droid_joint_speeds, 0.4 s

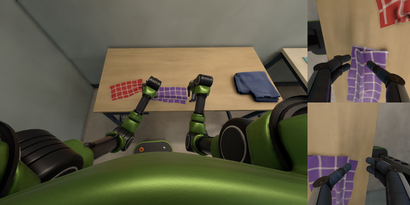R joints 15 2 110 10 -87 160, 466 -320 903, -23 -2 -97, -97 -10 23, 34, tips 0 -26 145, 12 25 147, -12 25 146. L joints -34 13 94 -16 -70 -155, 530 -45 898, -1 0 -100, 99 -16 -1, 37, tips 0 27 145, 12 -27 146, -12 -27 146. Torso joints 677. Base. Camera 94 -6 1661, 42 -3 -91, -8 -100 0

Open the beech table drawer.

[0.00, 0.00, 0.01, 0.00, -0.01, 0.00, 0.73, 0.000, 0.000, 0.000, 0.000, 0.000, 0.000, 0.000, 0.000, 0.000, 0.00, 0.00, 0.01, 0.00, -0.01, 0.00, 0.70, 0.000, 0.000, 0.000, 0.000, 0.000, 0.000, 0.000, 0.000, 0.000, 0.000, 0.000, 0.000, 0.000]
